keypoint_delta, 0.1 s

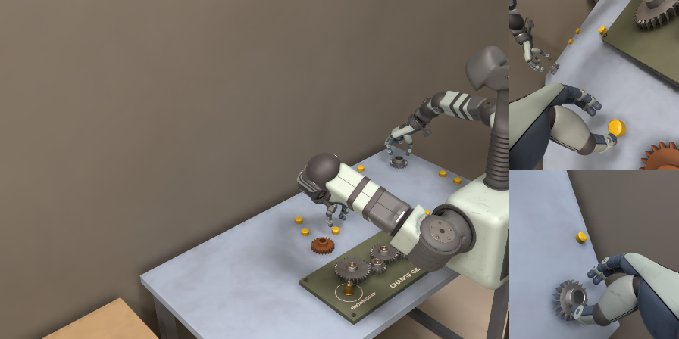R 441 1153 1963, 0 100 -1, -95 1 31, 45, tips 13 10 104, 20 68 106, 5 68 106, -8 34 55. L 179 1162 1589, 1 100 0, -75 0 -66, 39, tips 13 -13 104, 20 -65 105, 6 -65 105, -8 -34 55. Base. Camera 1209, -3 52 85, 100 6 0

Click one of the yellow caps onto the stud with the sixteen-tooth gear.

R503505506503501499495500503t500500500i500500500m500500500r500500500 L500500500t500500500i500501500m500500500r500500500 B500500500
